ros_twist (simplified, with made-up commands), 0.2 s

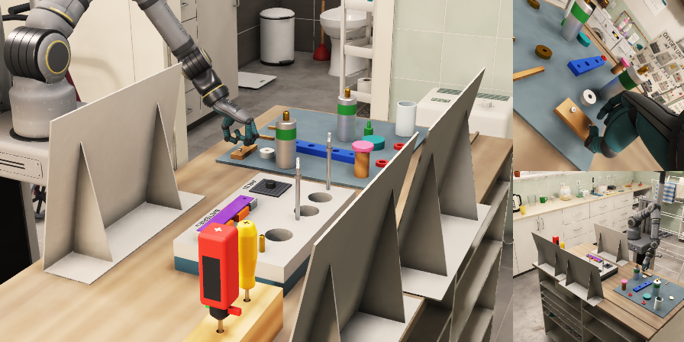R 326 340 36, 0 0 -100, 100 1 0, 7, tips 14 25 90, 15 54 91, 5 36 63. Base. Camera 1145 -1138 689, -43 81 -39, 89 46 -1

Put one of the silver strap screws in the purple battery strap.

twist: {linear: {x: -0.004, y: -0.002, z: -0.050}, angular: {x: 0.00, y: 0.00, z: 0.00}}
gripper: {position: 0.007}
thumb: {thumb_x: 0.000, thumb_y: 0.000, thumb_z: 0.000}
index: {index_x: 0.000, index_y: 0.000, index_z: 0.000}
middle: {middle_x: 0.000, middle_y: 0.000, middle_z: 0.000}
cmd_vel: {linear: {x: 0.000, y: 0.000}, angular: {z: 0.00}}
